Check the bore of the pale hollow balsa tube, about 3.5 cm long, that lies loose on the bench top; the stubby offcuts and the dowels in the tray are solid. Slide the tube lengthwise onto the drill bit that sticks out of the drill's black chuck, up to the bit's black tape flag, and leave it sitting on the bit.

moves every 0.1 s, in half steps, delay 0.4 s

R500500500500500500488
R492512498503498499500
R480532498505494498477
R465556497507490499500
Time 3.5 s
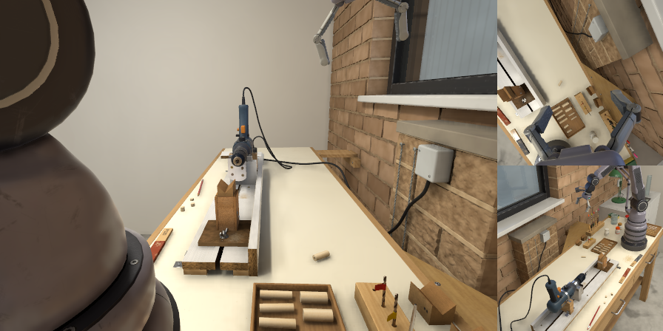C515 R543489355533593519591475468092

R455574495509488500477
R449584493512488500500
R447588493511488501482
R445590492511488504500
R447590493511488504480
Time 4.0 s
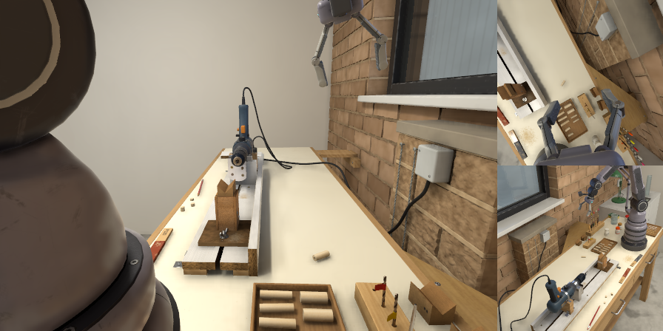C515 R538497355532592524593475471066

R451586494510508510500
R456580496508536518500
R463572496505558519500
R468570496501566514500
R472568496497568510500
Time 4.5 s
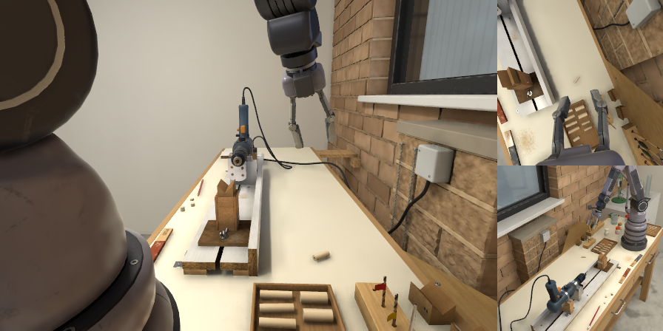C515 R524520353527589536595480478033

R475570495494568503500
R479570497493566496500
R481570497491566491500
R486572497491568484500
R489572496491570479500
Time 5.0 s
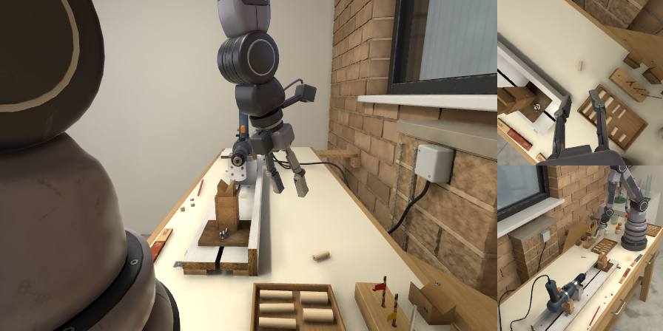C515 R515539351532592522572491431032

R490562497492562482500
R495544497496548486500
R498524499498528492500
R500510500
R500502500500502500500
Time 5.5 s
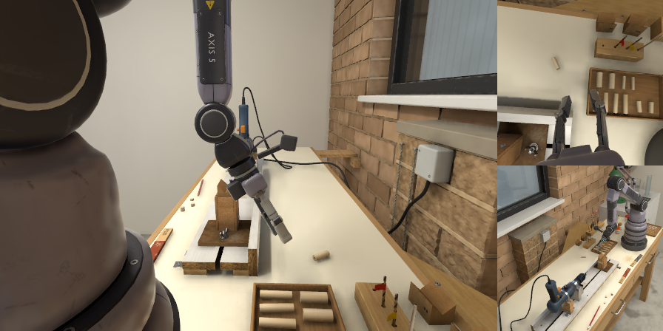C515 R511558350548587490518479404032

hold
hold
hold
hold
hold
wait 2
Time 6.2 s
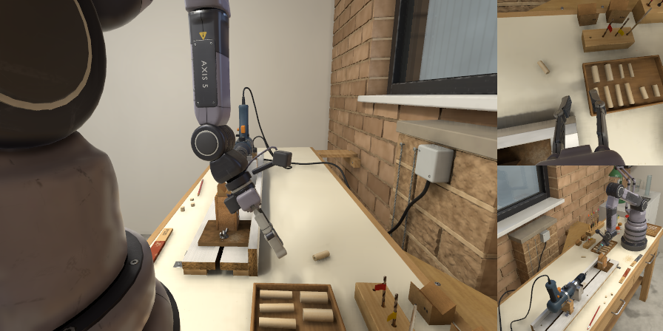C515 R511562350550585480500477403032

R511502509505496503500
R524504518509490509500
R537506525513484514500
R543506530515478518500
R548510533514476519500
R550514534513474518500
R549518532512472516500
R545518530510472515500
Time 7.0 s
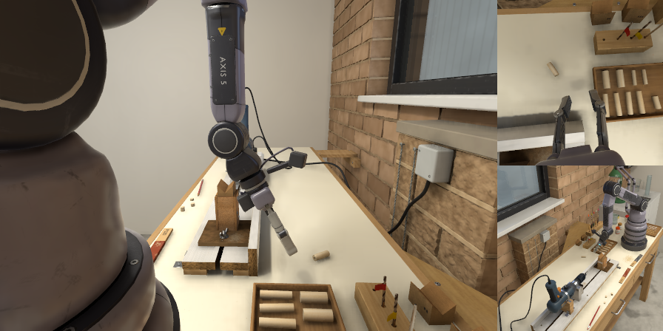C515 R517564354545589490510484402032

R535516524508478511500
R524514515505484507500
R511508506
R504502502
R502500501500500500500
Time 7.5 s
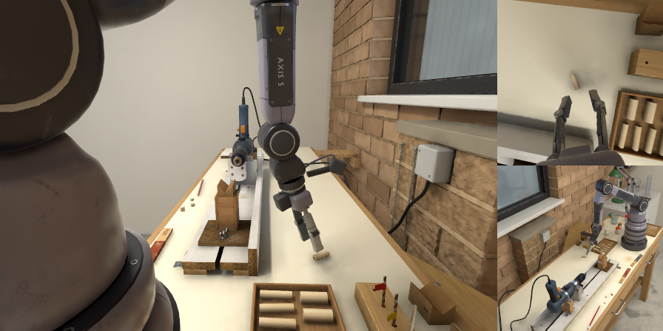C515 R529568362530595509535498406032

hold
R500500500
hold
hold
hold
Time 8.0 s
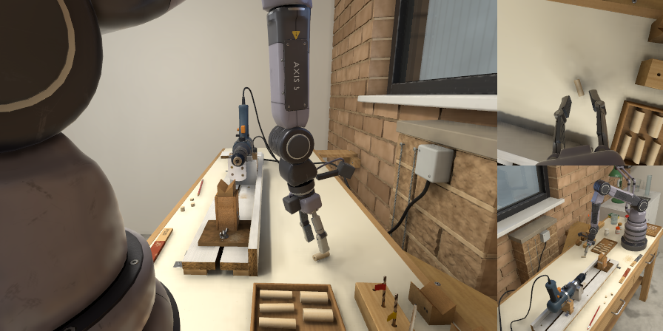C515 R531569364527596512539500408032

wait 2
R504518505498506504500
R509534509497510505491
R510536508498508504500
R507528504
R506518501
R504510502
R502504501
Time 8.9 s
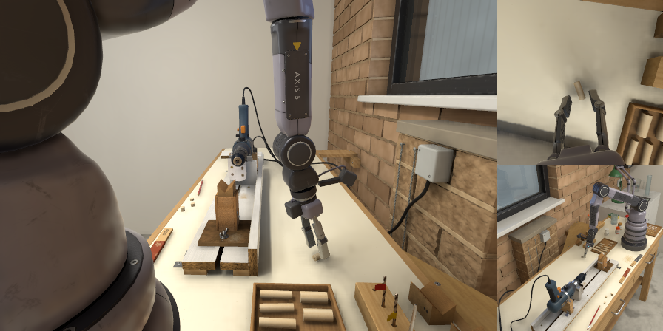C515 R532574365525596509535500406029

R502504501500500500483
hold
hold
hold
hold
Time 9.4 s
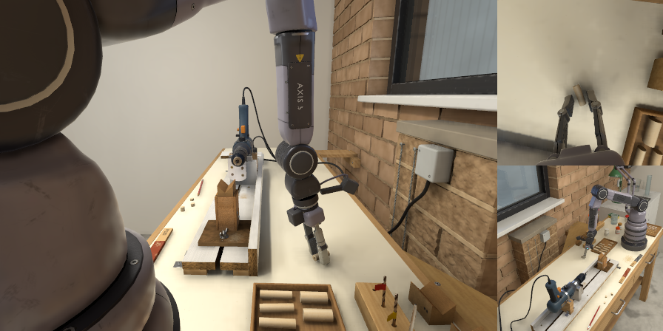C515 R533577365525596509534500406023

hold
hold
hold
R503486506
R504466514501498498500
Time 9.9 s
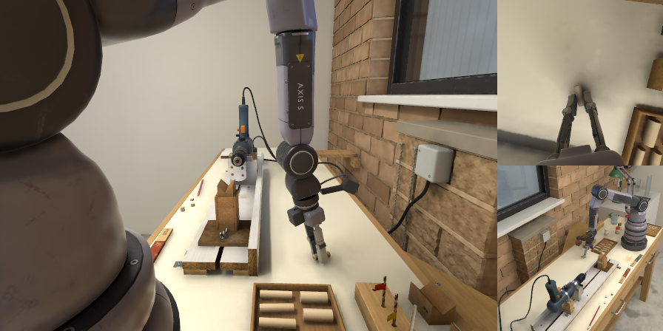C515 R533577365525596509534500406011

R494448531499486493500
R481444547497470489500
R471448561494456485500
R463456571491448484500
R458462575489446483500
R455468578488446484500
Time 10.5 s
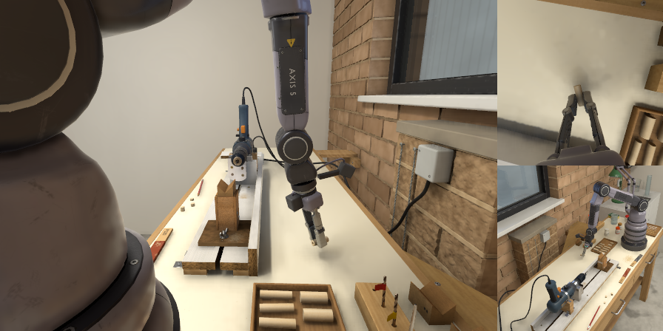C515 R532569369528596510541498409011

R453474577487446486500
R451476576489448487500
R451480576488450489500
R450482578489450491500
R450482578489450491500
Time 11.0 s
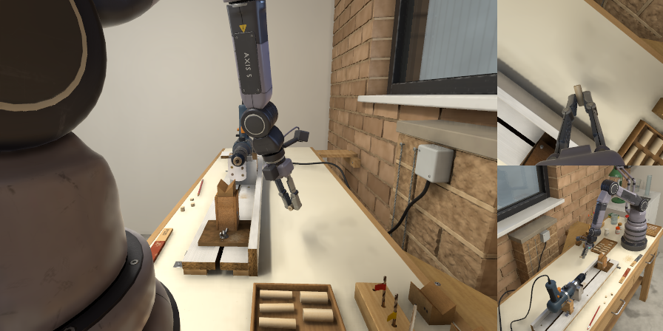C515 R522559388535592516576483437011

R452484574490452492500
R463488559493464496500
R474494538496476498500
R488496518498488499500
R496498507
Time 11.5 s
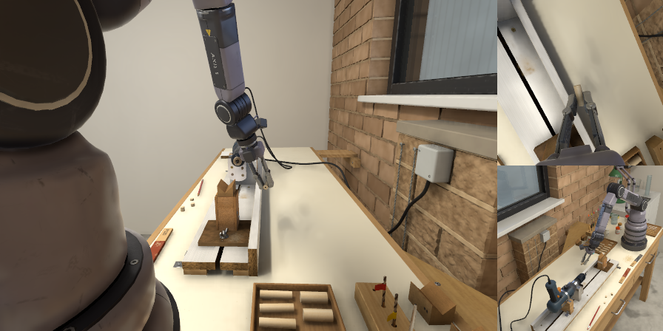C515 R509554408534591522593471478011

R501500503500498500500
R500500500
hold
hold
hold
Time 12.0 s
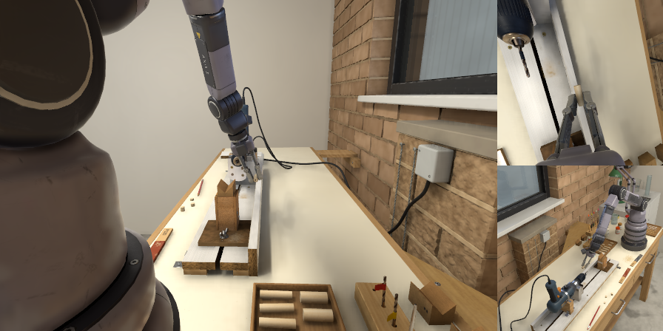C515 R504552415532592525595469493011

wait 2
R481492497497500501500
R458482497
R439474507
R430472519500502500500
R450478525
R478490527
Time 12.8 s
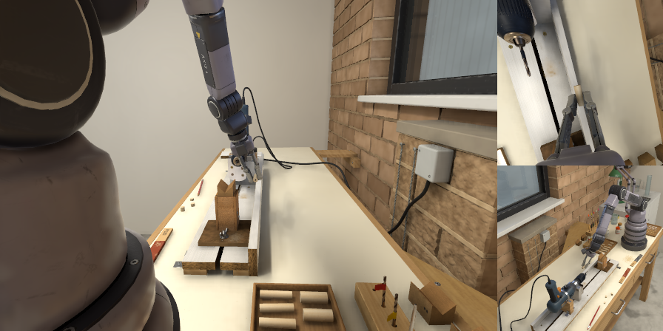C515 R503552415531592524595469494011

R497498519
hold
hold
hold
hold
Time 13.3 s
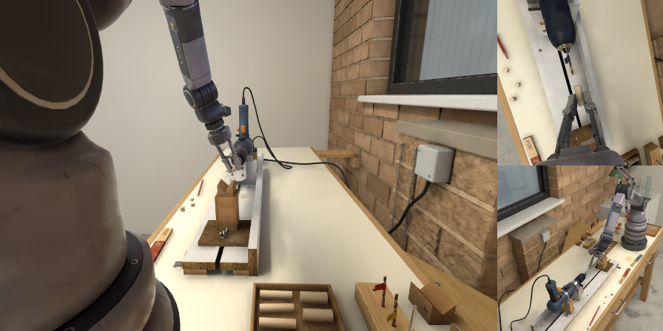C515 R490546419532592524595469493011

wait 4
R500500504
R500500509
R501500510
R501500510
R501500507
R501500507
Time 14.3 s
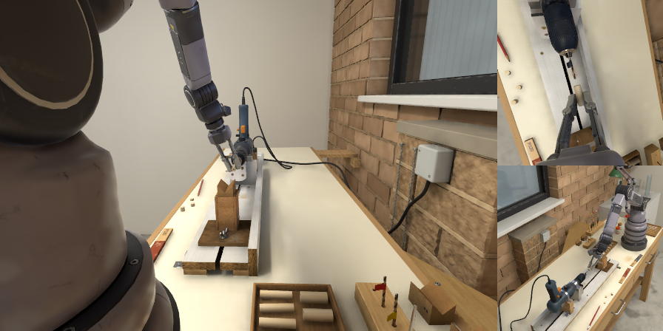C515 R490546421532592524595469493011

R501500507
R501500507
R500500504
R500500504
hold
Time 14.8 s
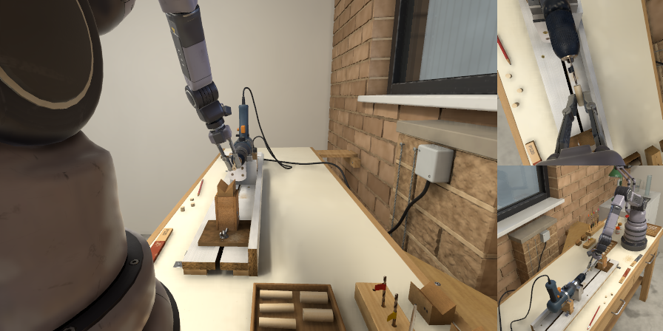C515 R490546423532592524595469493011

hold
hold
R501500507
R502500513
R501500514
R501500514
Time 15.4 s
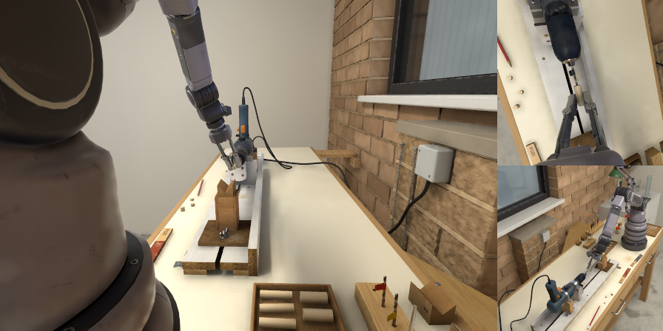C515 R490546424532592524595469493011

R501500514
R500500512
R501500507
R500500504
hold
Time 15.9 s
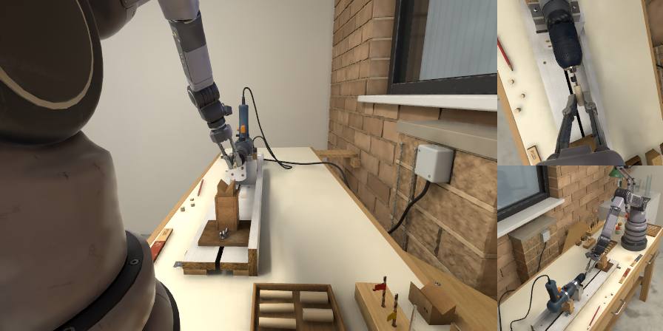C515 R491546427532592524595469493011

hold
R501500503500500500522
hold
hold
hold
hold
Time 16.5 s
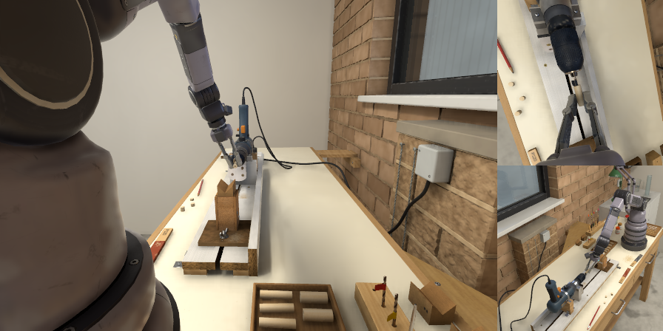C515 R491546429532592523595469493011

hold
R496492498
R494480494
R486462488500500500513
R479444479
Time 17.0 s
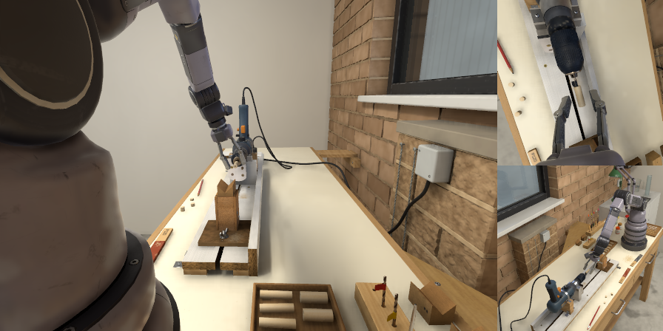C515 R491547429532592523595469493033

R475432475500500500526
R476432473
R480442475
R485460482
R491476488
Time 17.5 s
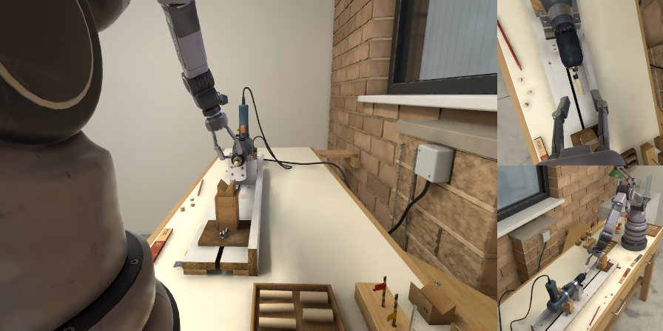C515 R487537426532592524595469493041

hold
hold
hold
hold
hold
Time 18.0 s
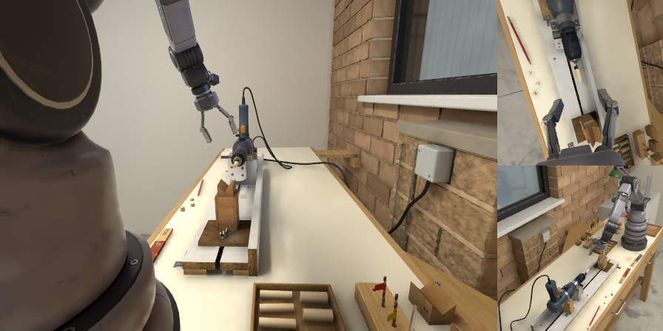C515 R483526421532592524595469493059

hold
hold
hold
hold
hold
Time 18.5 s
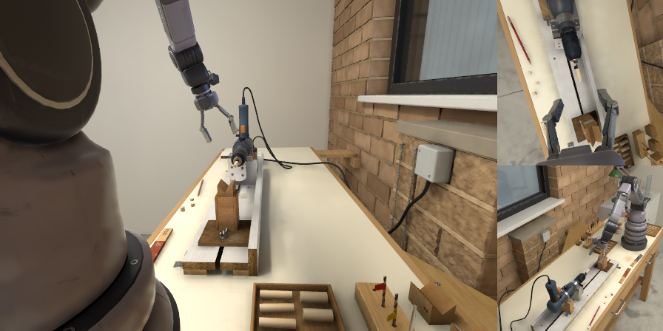C515 R483526421532592523595469493059

hold
hold
hold
hold
hold
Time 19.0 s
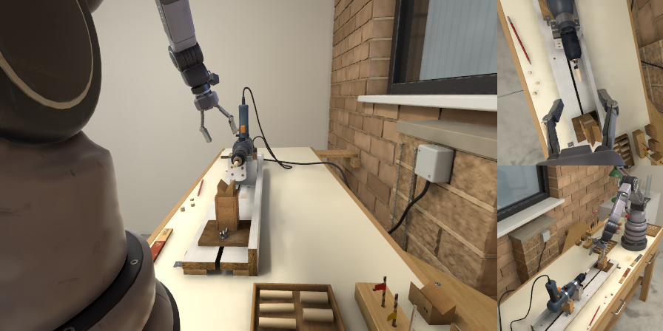C515 R483526421532592523595469493059

done
